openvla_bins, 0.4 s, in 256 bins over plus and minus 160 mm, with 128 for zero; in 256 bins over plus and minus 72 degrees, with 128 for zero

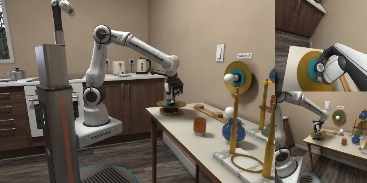R 221 64 1137, 2 98 20, 37 -20 91, 47, tips 22 31 176, 34 98 178, 8 101 178, -14 57 86, -30 57 78. Base. Camera 366, -3 -98 -19

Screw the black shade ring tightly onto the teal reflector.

128 128 128 129 176 137 60 128 128 128 128 128 128 128 127 128 127 129 126 127 129 125 128 128 128
